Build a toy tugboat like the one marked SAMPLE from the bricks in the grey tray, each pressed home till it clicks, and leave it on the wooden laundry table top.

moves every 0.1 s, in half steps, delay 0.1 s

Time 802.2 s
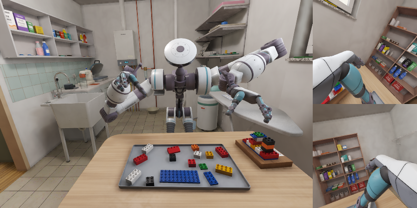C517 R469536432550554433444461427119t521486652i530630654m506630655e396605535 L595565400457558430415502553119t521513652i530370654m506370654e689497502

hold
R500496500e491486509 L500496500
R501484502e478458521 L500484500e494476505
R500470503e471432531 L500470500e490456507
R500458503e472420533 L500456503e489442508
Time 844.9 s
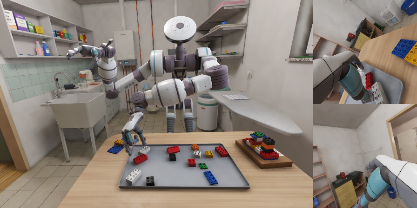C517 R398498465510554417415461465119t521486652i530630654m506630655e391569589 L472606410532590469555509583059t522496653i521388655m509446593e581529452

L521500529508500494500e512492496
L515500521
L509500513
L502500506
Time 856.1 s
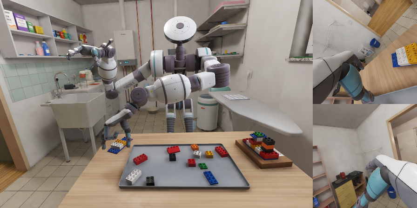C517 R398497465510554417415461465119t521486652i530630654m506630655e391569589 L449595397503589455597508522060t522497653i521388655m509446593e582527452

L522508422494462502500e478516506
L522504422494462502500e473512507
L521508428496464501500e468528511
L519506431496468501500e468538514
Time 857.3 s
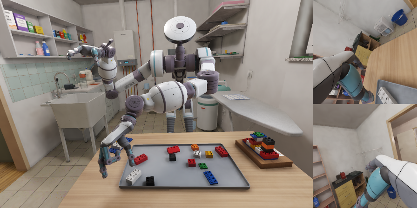C517 R398498465510554417415461465119t521486652i530630654m506630655e391569589 L460599365521588457577512563060t522497653i521388655m509446593e570536456

hold
L501506502
L501514502
L501528502
L501538502
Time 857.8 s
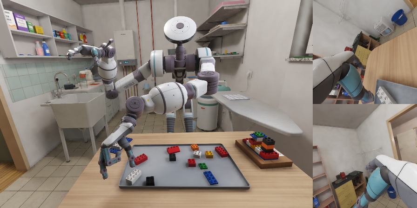C517 R398498465510554417415461465119t521486652i530630654m506630655e391569589 L460601365521588457577512563060t522497653i521388655m509446593e570536456

L501540502
L500532500
L500522500
L501514502
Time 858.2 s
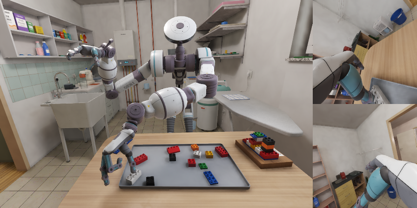C517 R398498465510554417415461465119t521486652i530630654m506630655e391569589 L460608366522588457577512563060t522497653i521388655m509446593e569541457

L498504504e497496500
L495502506
L491498509
L491502509
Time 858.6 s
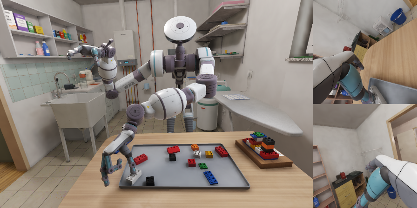C517 R398497465510554417415461465119t521486652i530630654m506630655e391569589 L460609366521587456577512563060t521497653i521388655m509446593e568541457

L494492505
L500486503500498500500
L507482503502494499500
L513486508503488498500
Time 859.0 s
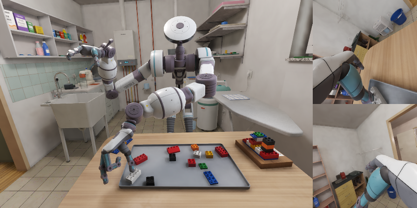C517 R398498465510554417415461465119t521486652i530630654m506630655e391569589 L459608368522588457576512564060t521497653i521388655m509446593e568540457

L516488515505480496500
L521494519505474494500
L524496520507470493500
L525500521507470493500e482490503
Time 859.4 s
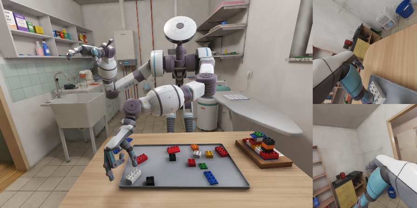C517 R398498465510554417415461465119t521486652i530630654m506630655e391569589 L463606371530588464566508575060t521497653i521388655m509446593e567539457

L523500518506474495500
L518500514505480496500
L513498511503486498500
L509500509
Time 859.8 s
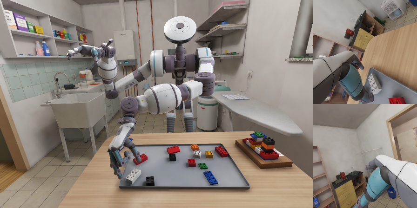C517 R398498465510554417415461465119t521486652i530630654m506630655e391569589 L468606375538589473553503585060t521497653i521388655m509446593e565538458

L505500504
L503500500502498499500
hold
hold
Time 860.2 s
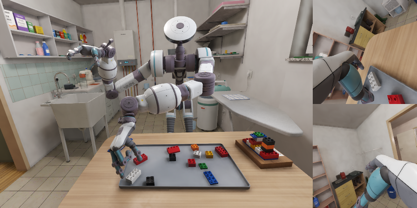C517 R398498465510554417415461465119t521486652i530630654m506630655e391569589 L469606376539588475551502586060t521497653i521388655m509446593e565538458

L498508501499504498500t500498500i500501500
L498514501499506498500t500495500i500504500
L498528501500506500500t500495500
L500534500t500495500i500504500
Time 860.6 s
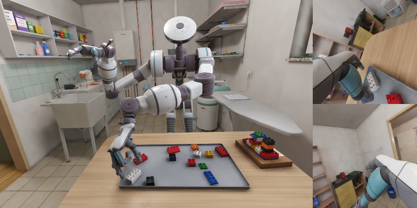C517 R398498465510554417415461465119t521486652i530630654m506630655e391569589 L469607376539588474553502585056t521494653i521390655m509446593e565539458

L500538500t500495500i500504500
L500530500t500495500i500504500
L498520501t500495500i500504500
L500512500t500496500i500504500
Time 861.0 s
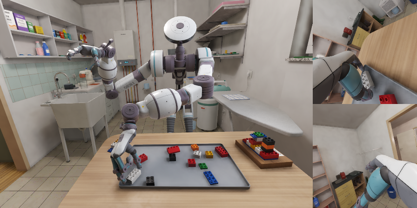C517 R398498465510554417415461465119t521486652i530630654m506630655e391569589 L469614376539588474554502584048t521488653i521395655m509446593e565543459

L500506500t500496500i500504500
Lt500496500i500504500
Lt500496500i500504500
Lt500496500i500505500
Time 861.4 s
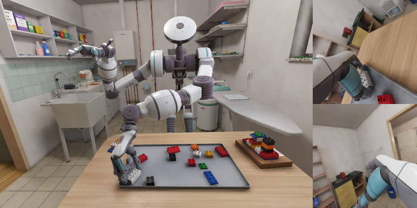C517 R398498465510554417415461465119t521486652i530630654m506630655e391569589 L469615376539588473554502584040t522483653i521400655m509446593e564544459

Lt500501500i500501500
Lt500489499i501511499m500500499
Lt501487499i502513499m500500498
Lt500496500i500503500m500500499
Lt500501500i500498500m500500501
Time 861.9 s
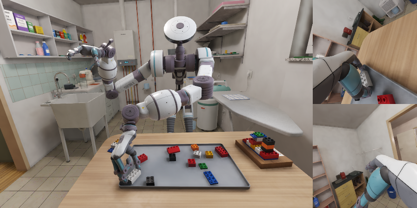C517 R398498465510554417415461465119t521486652i530630654m506630655e391569589 L469616376539588473554502584037t521482653i522403655m509446591e564544459

Lt500502500
Lt500502500i500498500
Lt500502500
Lt500504500i500497500
Lt500507500i500493500
Lt500510500i500490500
Lt500509500i500491500
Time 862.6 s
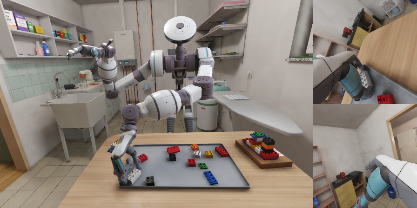C517 R398498465510554417415461465119t521486652i530630654m506630655e391569589 L469616376539588473554502584046t521487653i521397655m509446592e564544459

Lt500506500
Li500497500
hold
Li500497499
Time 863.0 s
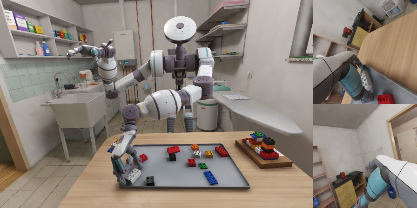C517 R398498465510554417415461465119t521486652i530630654m506630655e391569589 L469615376539588473554502584059t521497653i521389655m509446592e564544459

L499498498i500496499
L499494498
L500486500e502486496
L500474500i499496500
L500462500i499499500
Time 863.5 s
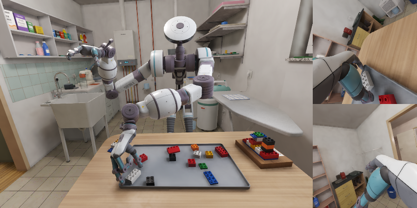C517 R398498465510554417415461465119t521486652i530630654m506630655e391569589 L469613376539588473554502584061t521497653i521386654m509446592e565543459

L501452502503500498500i500502500
L504446505505498496500
L508448511506496495500
L513456518506494495500e509470491
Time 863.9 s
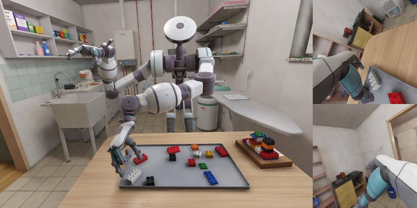C517 R398498465510554417415461465119t521486652i530630654m506630655e391569589 L469603377540588476553499585060t521497653i521387654m509446592e566538457

L522472526506494495500
L526486533508496497500
L529500533508496497500
L524504530506496495500
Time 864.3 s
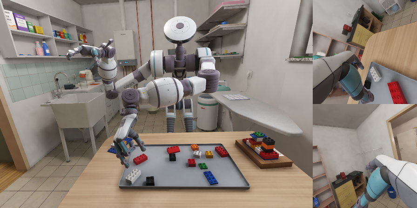C517 R398498465510554417415461465119t521486652i530630654m506630655e391569589 L474598383543588481550494586060t521497653i521387654m509446592e570534455

L515510521
L505510511
hold
hold
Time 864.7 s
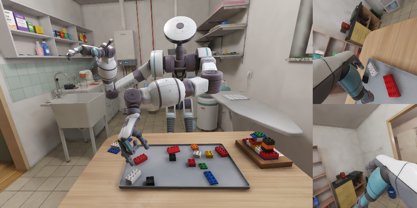C517 R398498465510554417415461465119t521486652i530630654m506630655e391569589 L477600387545588483549492587060t521497653i521387654m509446592e573535455

hold
hold
L500506500
L499514498
L499528498
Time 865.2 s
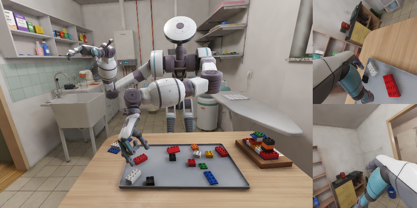C517 R398498465510554417415461465119t521486652i530630654m506630655e391569589 L477600387545588483549491587060t521497653i521387654m509446592e573535455

L499536498
L499538498501500502500e495514504
L499532498
L500522500
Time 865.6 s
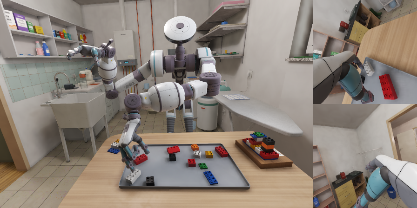C517 R398498465510554417415461465119t521486652i530630654m506630655e391569589 L477607386545588484549491587060t521497653i521387654m509446592e572539456

L500516503
L501506504
L501504509
L501502512
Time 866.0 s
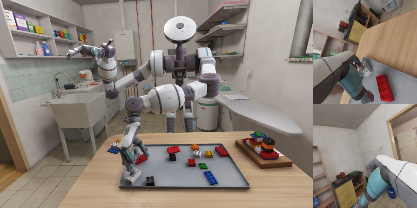C517 R398498465510554417415461465119t521486652i530630654m506630655e391569589 L477610387545588484549491587060t521497653i521387654m509446592e572540456

L501498512
L500492507
L498484501
L494480492498500501500
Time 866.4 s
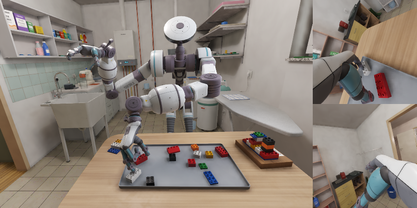C517 R398498465510554417415461465119t521486652i530630654m506630655e391569589 L477610389545588484549491587060t521497653i521387654m509446592e573540456

L490480483494500502500
L482486469492500503500
L476492460491500504500
L478496459489500505500e476494505
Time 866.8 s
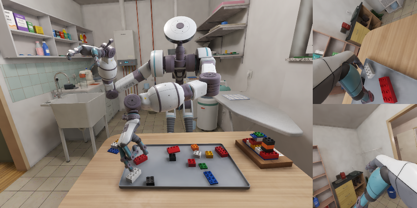C517 R398498465510554417415461465119t521486652i530630654m506630655e391569589 L475606385543588481549495587060t521497653i521387654m509446592e571539456

L481498467491502504500e481494504
L488498477495502504500
L493500488497500502500
L498502494
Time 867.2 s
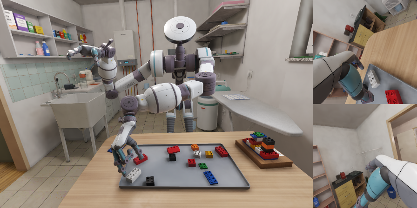C517 R398498465510554417415461465119t521486652i530630654m506630655e391569589 L470605378541588476549500587060t521497653i521387654m509446592e566538457

hold
hold
hold
L500506497t500497500i500505500
L501514494t500495500i500506500
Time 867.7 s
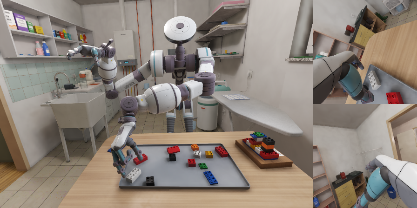C517 R398498465510554417415461465119t521486652i530630654m506630655e391569589 L470606377541588476549502587060t521497653i521387654m509446592e566538457

L499526496i500506500
L499536496t500496500i500506500
L499538498t500496500i500506500
L502530499t500496500i500506500
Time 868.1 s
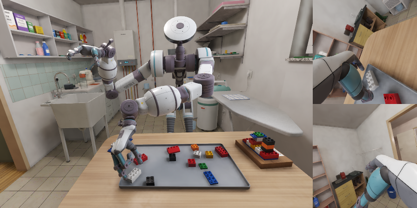C517 R398498465510554417415461465119t521486652i530630654m506630655e391569589 L470610376540588476549501587052t521492653i521395654m509446592e564541458

L500518500t500496500i500506500
L500512500t500496500i500505500
L500508500t500496500i500505500
Lt500496500i500505500
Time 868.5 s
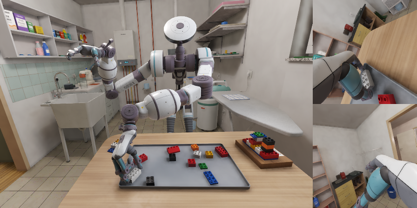C517 R398498465510554417415461465119t521486652i530630654m506630655e391569589 L470615376541588476549502587043t521487653i521402654m509446592e563543459

Lt500501500i500500501
Lt501489499i502511499m500500499
Lt502476497i503523496m500500496
Lt503466494i505532492
L500498500m500500496
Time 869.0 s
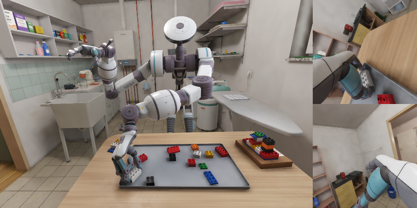C517 R398498465510554417415461465119t521486652i530630654m506630655e391569589 L470616376541588476549502587038t521484653i522406655m509446590e563544460

L500492500t503465493i505533491m500500496
L500484500m500500496
L498470504500502500500m500500496e511478492
L497460510501506502500e518474487
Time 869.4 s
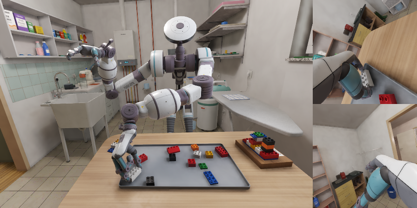C517 R398498465510554417415461465119t521486652i530630654m506630655e391569589 L470614376541588476549502587037t521483653i522406654m509446585e564543459

L494458522500514500500m500500496
L490466537500520500500
L485474548500528500500
L484478553502532499500m500499498
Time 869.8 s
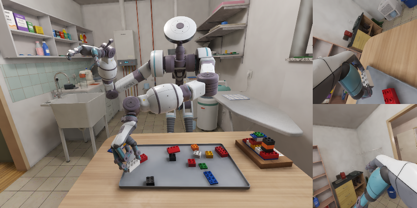C517 R398498465510554417415461465119t521486652i530630654m506630655e391569589 L468606382537588471559502581037t522483653i522406654m509446581e570539456

L484484559502536499500e545488487
L481490563502538499500e543490488
L480496564503538500500e539494492
L481500563503538500500e537498493
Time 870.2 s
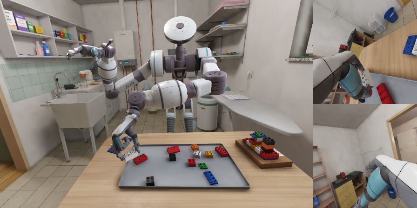C517 R398498465510554417415461465119t521486652i530630654m506630655e391569589 L464602394529588462578502563038t522483653i522406654m509445579e579537454

L481498563501540502500e535496494
L483504565500540500500
L480502564500540500500
L481506563503538500500
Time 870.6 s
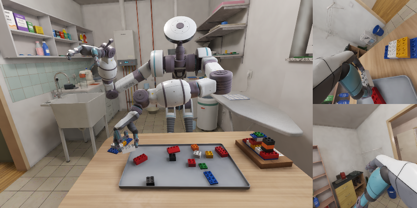C517 R398497465510554417415461465119t521486652i530630654m506630655e391569589 L460602406517588455592502538038t522483653i522406654m509445579e586536452

L481504563503538500500
L481504563502538499500e515488497
L481504563502540499500e509484496
L480504561503540500500e509484496
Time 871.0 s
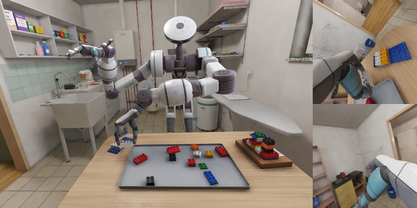C517 R398498465510554417415461465119t521486652i530630654m506630655e391569589 L455603420505588452599501512038t522483653i522406654m509445579e590535452

L480506561503538500500e505486496
L482506560503538500500e500482497
L482504560502538499500
L482504557500536500500
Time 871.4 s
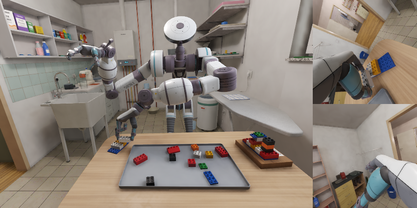C517 R398497465510554417415461465119t521486652i530630654m506630655e391569589 L451604432491588453599501484038t522483653i522406654m509445579e591532451

L481506556501532502500
L483506552503528500500
L484506546502520499500
L485508541502510499500
